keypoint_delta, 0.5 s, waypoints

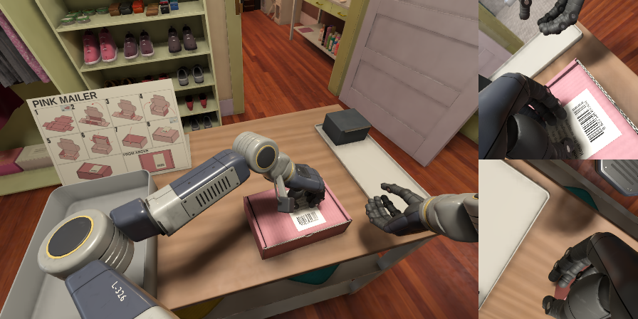R 311 436 283, -12 34 93, 7 94 -34, 18, tips 15 30 125, 21 63 126, 4 64 126, -13 64 121, -28 66 109. L 138 492 297, 5 100 0, -98 5 -19, 23, tips 15 -29 124, 21 -67 125, 4 -68 125, -13 -68 121, -28 -70 109. Base. Camera 584, -4 73 68, 100 5 0

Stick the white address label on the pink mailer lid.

R505497504502507498502499500t500500500i500500500m500500500r500500500 L516512492469495492478506494t500503500i500500500m500501500l500500500 B500500500
